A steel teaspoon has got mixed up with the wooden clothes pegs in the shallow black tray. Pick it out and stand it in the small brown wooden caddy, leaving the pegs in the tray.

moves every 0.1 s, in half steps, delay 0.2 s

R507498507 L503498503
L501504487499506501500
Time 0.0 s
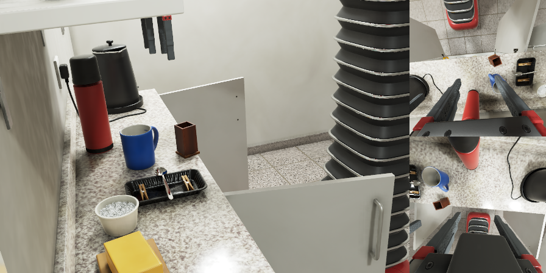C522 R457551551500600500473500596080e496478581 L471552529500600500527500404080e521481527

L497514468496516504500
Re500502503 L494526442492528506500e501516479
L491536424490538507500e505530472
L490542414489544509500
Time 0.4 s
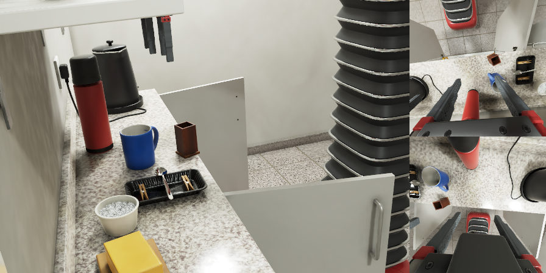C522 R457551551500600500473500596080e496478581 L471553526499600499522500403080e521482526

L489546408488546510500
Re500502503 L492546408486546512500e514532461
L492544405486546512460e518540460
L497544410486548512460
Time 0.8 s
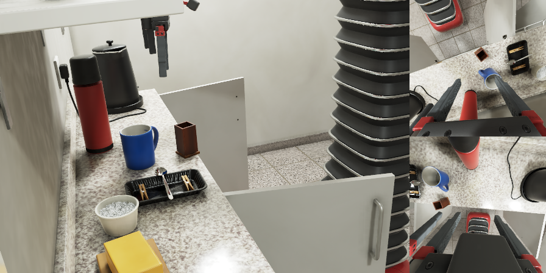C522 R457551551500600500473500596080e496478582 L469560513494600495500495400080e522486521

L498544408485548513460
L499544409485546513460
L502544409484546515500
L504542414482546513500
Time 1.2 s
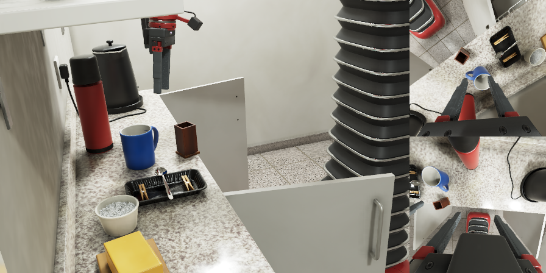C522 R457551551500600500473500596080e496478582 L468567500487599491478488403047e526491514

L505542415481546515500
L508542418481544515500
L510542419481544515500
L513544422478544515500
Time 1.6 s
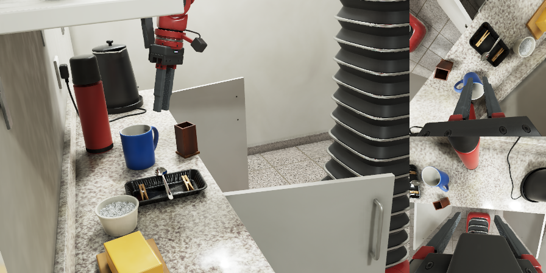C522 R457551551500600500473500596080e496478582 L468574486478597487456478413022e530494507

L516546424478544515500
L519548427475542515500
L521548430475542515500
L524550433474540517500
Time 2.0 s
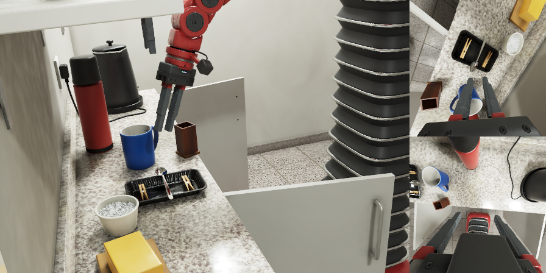C522 R457551551500600500473500596080e496478582 L470583471466593483437464431022e536500501

L530552435471540517500
L532552442472536515500
L531548452474530514500
L523534467481522509500
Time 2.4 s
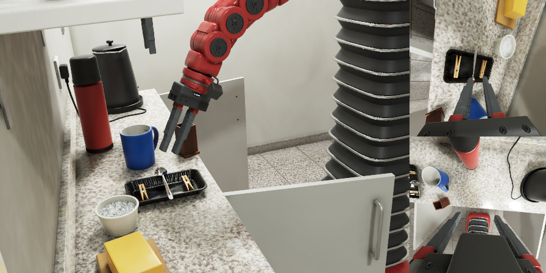C522 R457551551500600500473500596080e496478582 L473591460455587479427451452022e544507495

hold
L507506495494506503500
L504500501
hold
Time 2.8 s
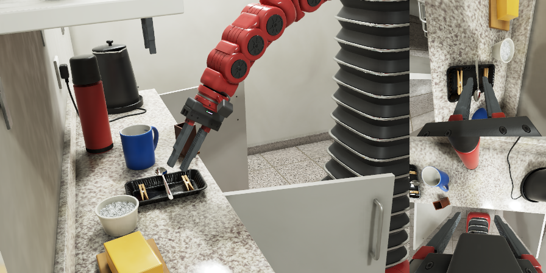C522 R457551551500600500473500596080e496478582 L476597455448582477425443466022e550515492

hold
hold
hold
hold
L503494506
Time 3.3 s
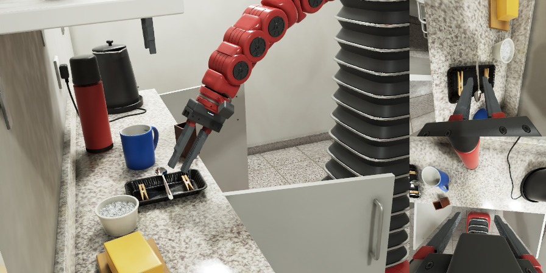C522 R457551551500600500473500596080e496478582 L477597455448582477425443467022e551515492

L503492506
hold
hold
L502496504
hold
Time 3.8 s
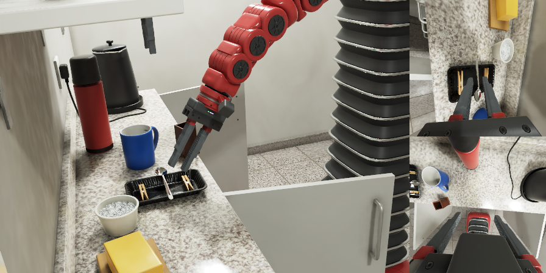C522 R457551551500600500473500596080e496478582 L477597455448582477425443467022e551515492

hold
L490512499
L479526494
L468544490
L465552484
L474554487
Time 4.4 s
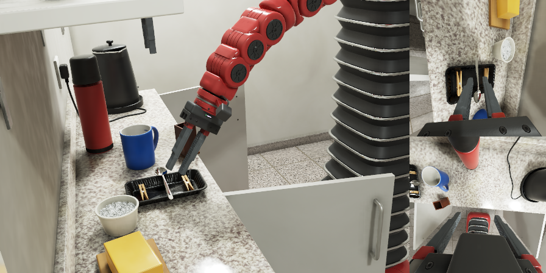C522 R457551551500600500473500596080e496478582 L475599454448582477425443466022e550517492

L481544488497500500500
L490526493
R507496507
hold
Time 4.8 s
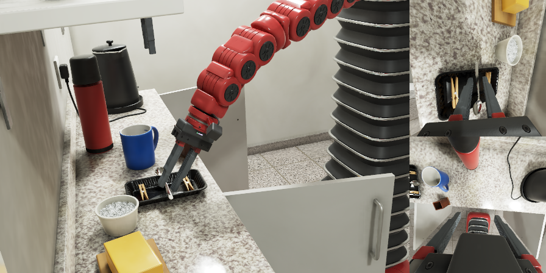C522 R457551551500600500473500596080e496478582 L470607452448582478425443466022e544529494

L500496503499500501478
hold
hold
L504496504
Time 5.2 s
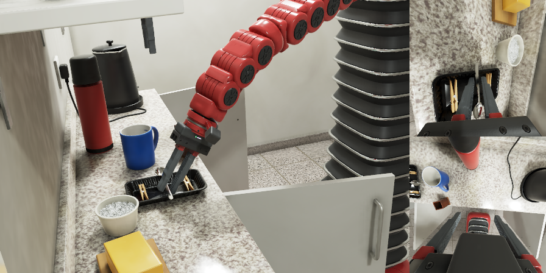C522 R457551551500600500473500596080e496478582 L469608451447582477425443467016e542531495

L504492504
L504474504
L506452505
L509422508
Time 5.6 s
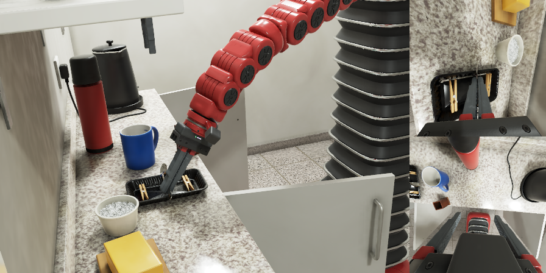C522 R457551551500600500473500596080e496478582 L469608451447582477425442467001e543532495

L516406509e527456500
L519406512e525452499
L517418511e521458501
L513446509e513472501
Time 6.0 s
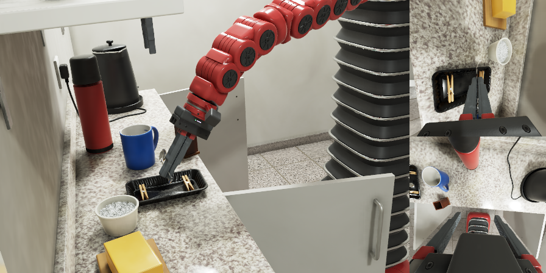C522 R457551551500600500473500596080e496478582 L470597452447581476426442467001e546528495

hold
L503486503
hold
hold
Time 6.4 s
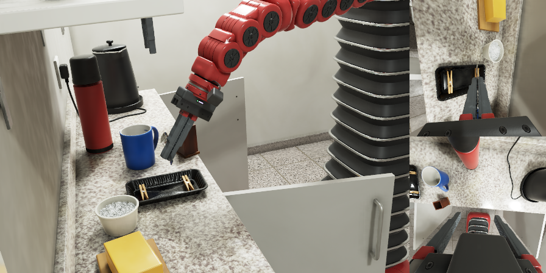C522 R457551551500600500473500596080e496478582 L471589453447582477425442467001e549522496

hold
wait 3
L502498507
hold
hold
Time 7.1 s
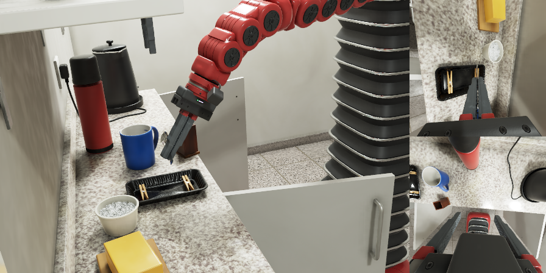C522 R457551551500600500473500596080e496478581 L472589452447582477425442467001e549522496

hold
L503496503
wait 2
L487496505490500493500
L471494508480498489500
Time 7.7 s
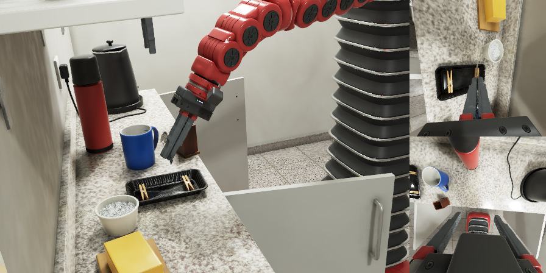C522 R457551551500600500473500596080e496478582 L472589453447582477425442467001e549522496

L459492511467496483500
L455490513460494482500
L465488514454490479500
L481484515451488479500
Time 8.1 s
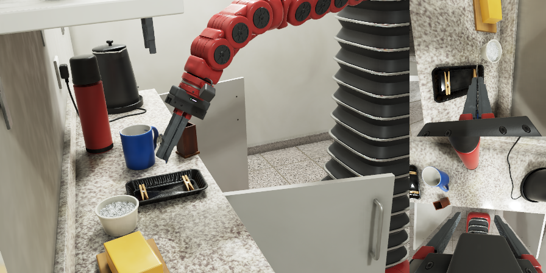C522 R457551551500600500473500596080e496478582 L469589453450582472423443470001e544521498

L502482518451484479500
L521480519451482479500
L536478526451482479500
L548472528450482478500
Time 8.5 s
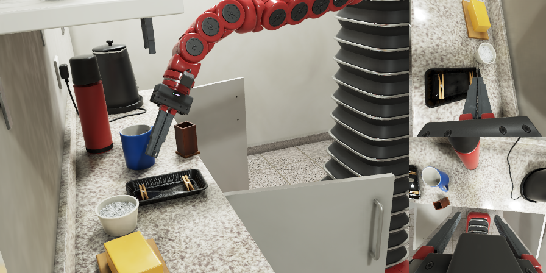C522 R457551551500600500473500596080e496478581 L464588455462577449418446480001e535525512

L559470539451482476500
L563464544451482476500
L566456553452484475500
L565450560451486474500
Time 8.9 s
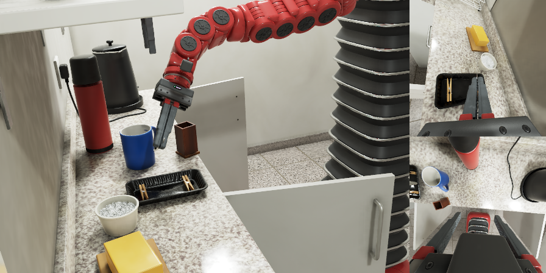C522 R457551551500600500473500596080e496478581 L469584459475565428414451486001e531535531

L559442571450488475500
L550436582448492476500
L539432593448496476500
L527430607448498476500
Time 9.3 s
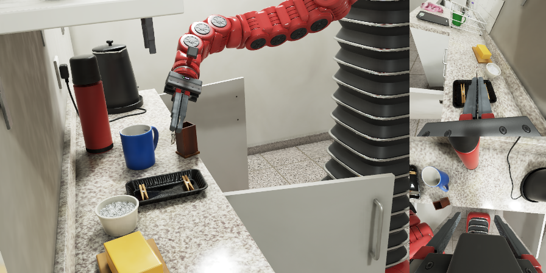C522 R457551551500600500473500596080e496478581 L478578467488547413409460491001e531543552

L512434620450502475500
L495444632452506475500
L486456626459506476500
L480470613467508480500
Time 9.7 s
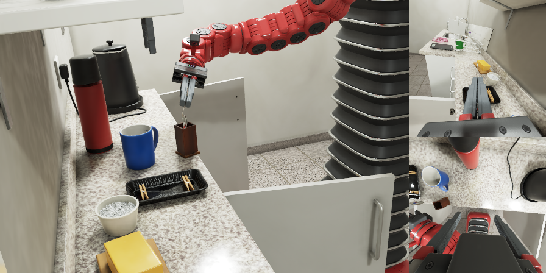C522 R457551551500600500473500596080e496478581 L483568482493523403404470500001e534551569

L486482577
L492492544488502492500
hold
L500496506499500499500
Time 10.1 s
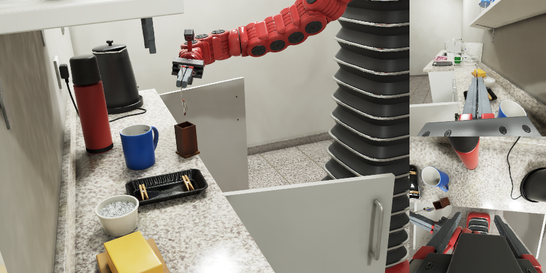C522 R457551551500600500473500596080e496478581 L480563500490505401402482509001e536554579

hold
hold
hold
hold
L503498500
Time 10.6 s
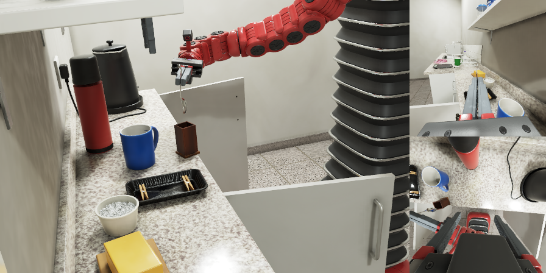C522 R457551551500600500473500596080e496478581 L479562502490504401402484509001e535554580

L503498497
hold
hold
hold
hold
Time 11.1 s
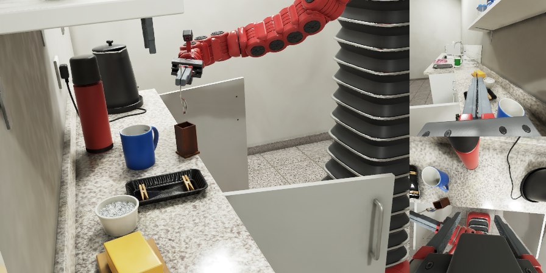C522 R457551551500600500473500596080e496478581 L480562501490504401402484509001e535554579

L500516503
L499538501
L497558500
L497570500
L500576500
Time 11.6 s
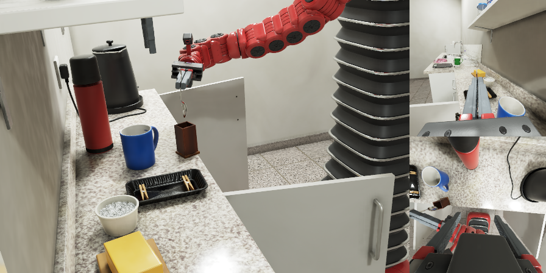C522 R457551551500600500473500596080e496478581 L479566501490503401402484509001e535555579

L501580501
L504576501
L504566498
L507556498
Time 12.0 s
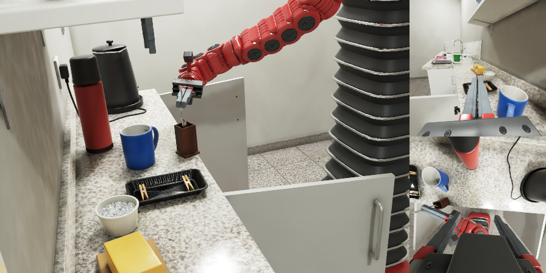C522 R457551551500600500473500596080e496478581 L478578502490503401402484510001e532557575

L504538498
L506522500
L504506501
hold
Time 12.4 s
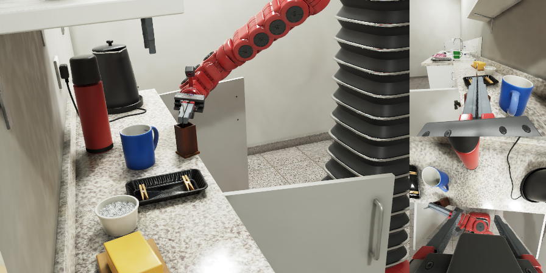C522 R457551551500600500473500596080e496478581 L479587501490503401402484510001e526555572

hold
hold
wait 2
L504496501500500500530
hold
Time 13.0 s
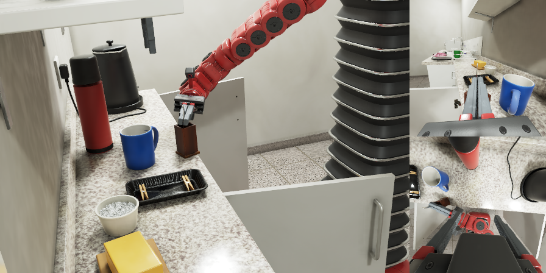C522 R457551551500600500473500596080e496478581 L479588501490503401402484509001e525555572

hold
hold
hold
hold
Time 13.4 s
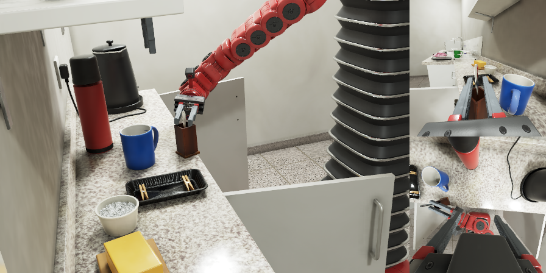C522 R457551551500600500473500596080e496478581 L479588501490503401402484509030e525555572

L504496504500502500540
L506494520500502500540
L509490541500500500534
L511476565
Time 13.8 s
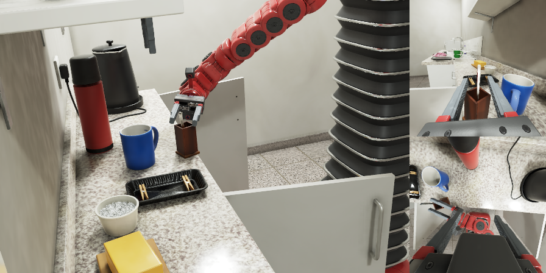C522 R457551551500600500473500596080e496478581 L479588501490503401402484509045e525555572

L512460582
L512442587500500500500e524480544
L512430582e539494552
L515428563e546508556
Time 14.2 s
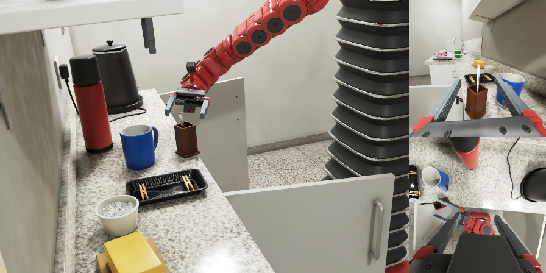C522 R457551551500600500473500596080e496478581 L479585511490504401402484510079e526553576

L514436546e537512551
L512454528e521508533
Le506504517
hold
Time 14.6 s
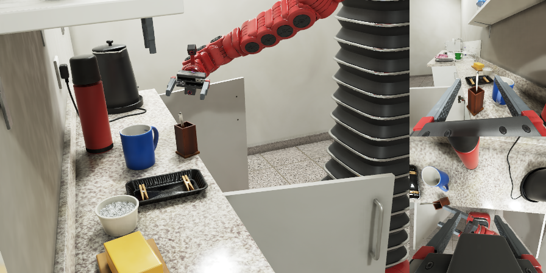C522 R457551551500600500473500596080e496478582 L481576521489505401402484510079e533553585

hold
hold
hold
L504496501
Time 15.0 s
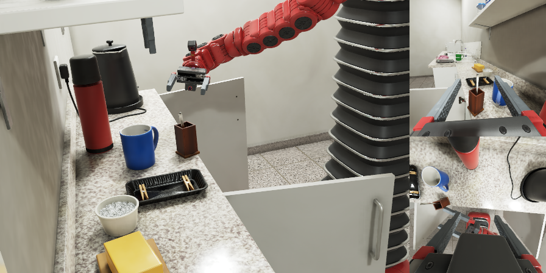C522 R457551551500600500473500596080e496478581 L481574522490504401402484509079e535554587

hold
hold
hold
hold
hold
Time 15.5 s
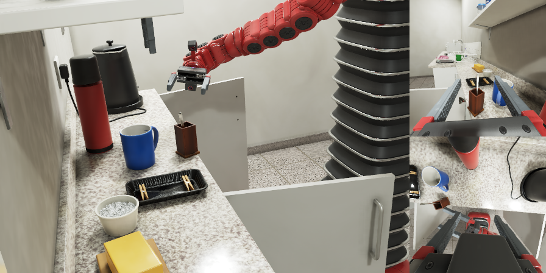C522 R457551551500600500473500596080e496478581 L481573522490504401402484510079e535554587

hold
hold
hold
hold
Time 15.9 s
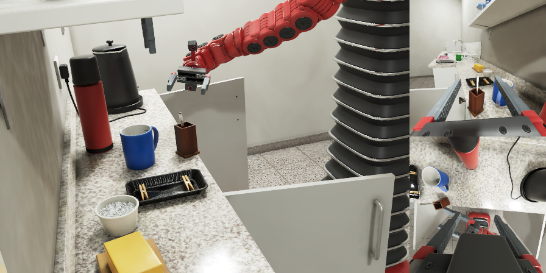C522 R457551551500600500473500596080e496478581 L481573522490504401402484510079e535554587

hold
hold
